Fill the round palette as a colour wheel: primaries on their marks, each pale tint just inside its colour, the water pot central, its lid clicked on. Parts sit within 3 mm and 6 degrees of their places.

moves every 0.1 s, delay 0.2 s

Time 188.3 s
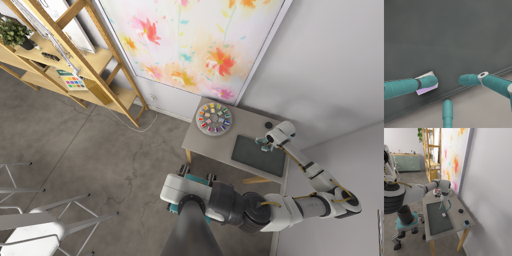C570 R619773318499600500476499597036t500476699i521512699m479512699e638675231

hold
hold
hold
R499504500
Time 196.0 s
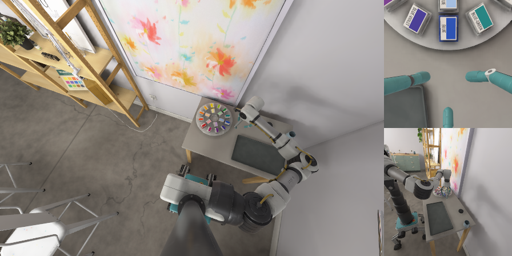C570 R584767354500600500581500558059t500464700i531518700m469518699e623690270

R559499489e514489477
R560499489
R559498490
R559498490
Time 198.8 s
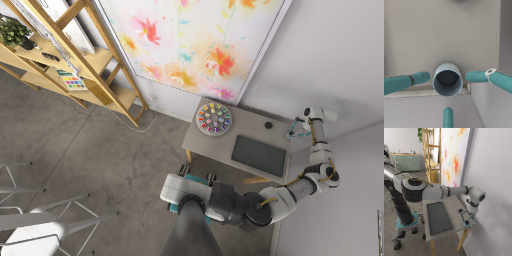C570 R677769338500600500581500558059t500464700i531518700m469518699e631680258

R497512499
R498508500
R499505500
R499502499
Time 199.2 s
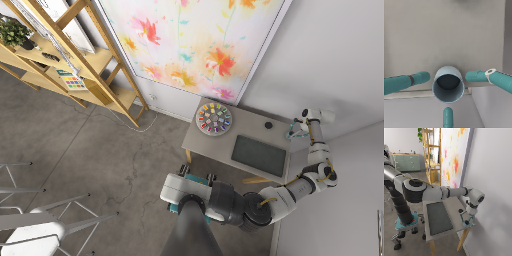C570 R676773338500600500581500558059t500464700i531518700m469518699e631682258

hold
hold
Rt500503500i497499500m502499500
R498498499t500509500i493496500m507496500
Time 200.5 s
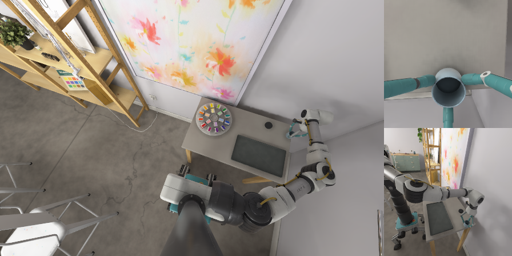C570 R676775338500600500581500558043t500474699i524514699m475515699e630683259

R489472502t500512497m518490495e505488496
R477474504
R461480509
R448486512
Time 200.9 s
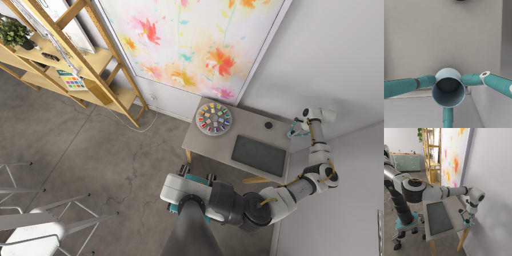C570 R675769338500600500581500558042t500474699i523514699m475515699e632680257

R440491514
R438495514
R437497515e497504507
R437498515e496503511
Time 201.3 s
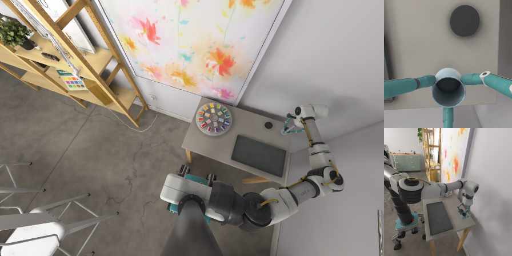C570 R659764343501600500581499558042t500474699i524514699m475515699e633679254

R437498515
R437498515
R437499515i483491495
R438499515
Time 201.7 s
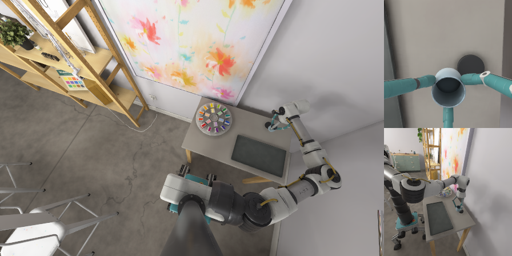C570 R637763348501600500581499558042t500474699i524514699m475515699e632680256

R438499515
R437499515
R437498514e485507526
R438498514e483506528
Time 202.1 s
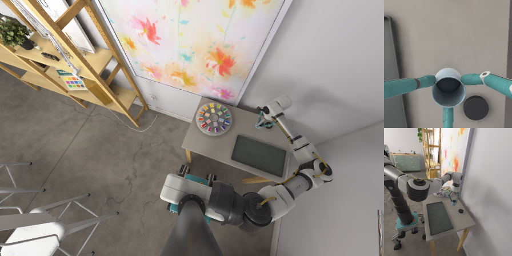C570 R614763354500600500581500558042t500474699i523514699m475515699e628684263

R438498515e481507528
R438499515e478509529
R438499515e476509530
R437499515e474508531
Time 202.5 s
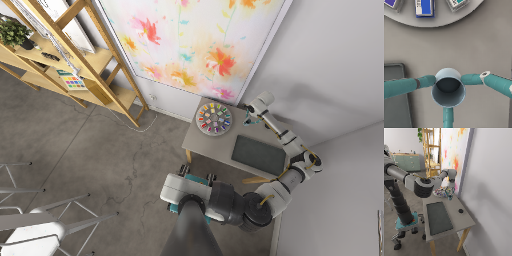C570 R592763360500600500581500558042t500474699i523514699m475515699e622687273

R437499515
R438499515i482492495
R438499515
R439500515
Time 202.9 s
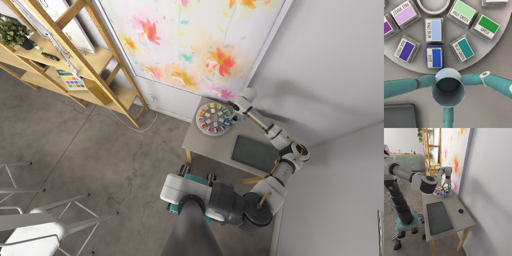C570 R570764366500600500581500558042t500474699i523514699m475515699e613690285

R443502513
R450503511e468503523
R463504508
R477503505
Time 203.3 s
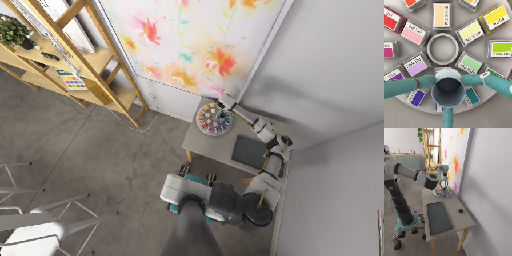C570 R548764371500600500581500558042t500474699i523514699m475515699e600693296

R489503502
hold
hold
hold
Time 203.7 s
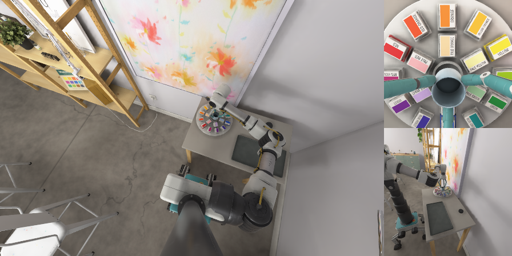C570 R539766374500600500581500558042t500474699i523514699m475515699e594694300

hold
hold
R499499499
Ri483490494m519491494
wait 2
R499505500
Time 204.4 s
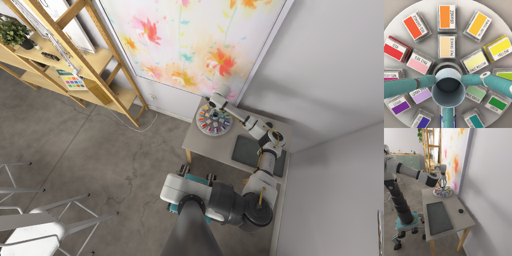C570 R539766374500600500581500558042t500474699i523514699m475515699e594694300

R499510500
R499513499
R499511499
R499508499
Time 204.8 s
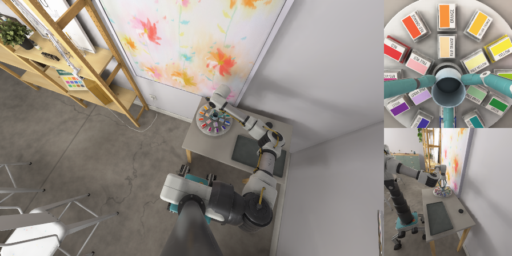C570 R539768374500600500581500558042t500474699i524514699m476515699e593695300

R499506499t500511497i482492494m518490494
hold
hold
hold
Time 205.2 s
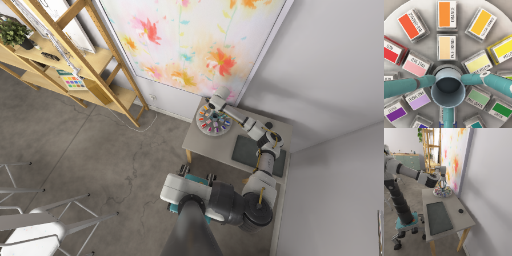C570 R539771374500600500581500558042t500474699i523513699m476515699e593696300

R499497500
R499493500
R499491500
R499491499
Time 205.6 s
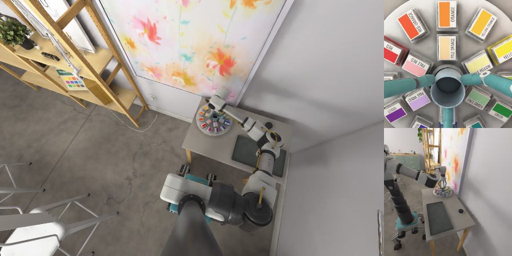C570 R539771374500600500581500558042t500473699i523513698m476514698e593696300

hold
hold
hold
R499500499
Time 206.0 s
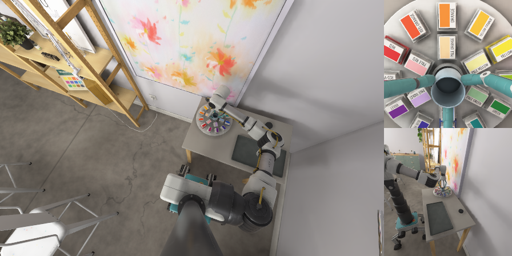C570 R539769374500600500581500558042t500474699i523513698m475514698e593695300

R499501499
R499504499
R499506499
R499507499
R499506499
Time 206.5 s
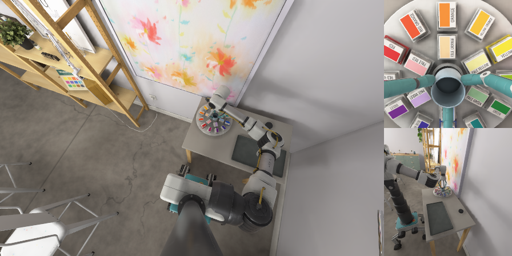C570 R539770374500600500581500558042t500474699i523513698m475514698e593696300

hold
hold
hold
R499498500
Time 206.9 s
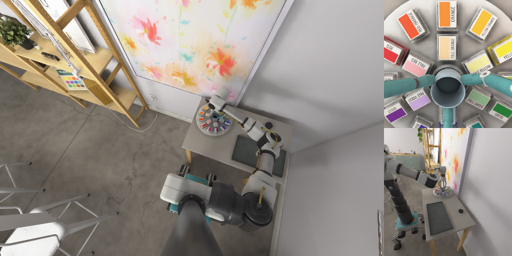C570 R539772374500600500581500558042t500473699i523513698m476514698e593697300

R500493500t500513497i483493496m517492496
R499492500
R499491499
Ri482491495m518490495
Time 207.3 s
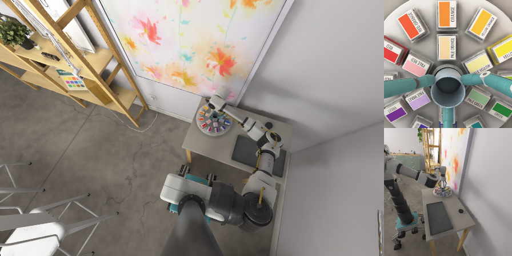C570 R539771374500600500581500558042t500474699i523514699m475514698e593696300

hold
hold
hold
R498500500
R498503500
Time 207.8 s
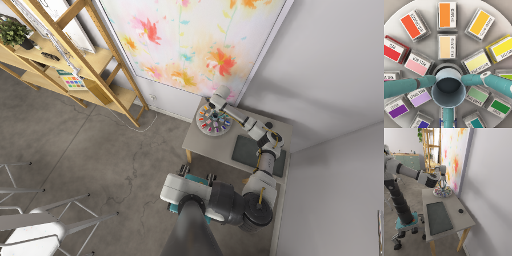C570 R539769374500600500581500558042t500475699i523514699m475515699e593696300

R498506499
R499507499
R499506499
Re500498502
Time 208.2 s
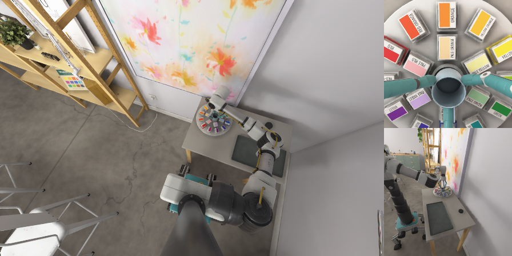C570 R538771374500600500581500558042t500475699i523514699m475515699e593696300

hold
hold
hold
R500498499
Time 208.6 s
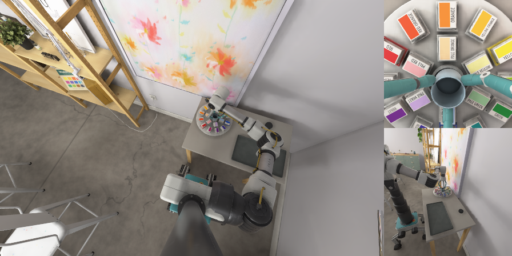C570 R538771374500600500581500558042t500474699i523514699m475514698e593696300

R500494499
R499492499
R499491499
hold
